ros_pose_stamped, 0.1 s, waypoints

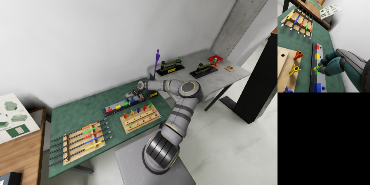R 489 -22 133, -1 0 -100, 56 83 0, 0, tips 13 33 104, 20 46 105, 6 42 106. Base. Camera 9 125 825, 59 -28 -76, -43 -90 0
pose: {position: {x: 0.4886, y: -0.0219, z: 0.1328}, orientation: {x: -0.294, y: -0.956, z: 0.001, w: 0.003}}
gripper: {position: 0.0000}
thumb: {thumb_x: 0.0130, thumb_y: 0.0326, thumb_z: 0.1044}
index: {index_x: 0.0200, index_y: 0.0459, index_z: 0.1054}
middle: {middle_x: 0.0057, middle_y: 0.0417, middle_z: 0.1058}
base: {forward: 0.0000, left: 0.0000, turn_left: 0.000}

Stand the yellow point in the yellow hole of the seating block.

pose: {position: {x: 0.5219, y: 0.0153, z: 0.1340}, orientation: {x: -0.298, y: -0.954, z: 0.004, w: 0.000}}
thumb: {thumb_x: 0.0127, thumb_y: 0.0358, thumb_z: 0.1034}
index: {index_x: 0.0192, index_y: 0.0428, index_z: 0.1043}
middle: {middle_x: 0.0056, middle_y: 0.0412, middle_z: 0.1057}
base: {forward: 0.0001, left: -0.0005, turn_left: 0.000}
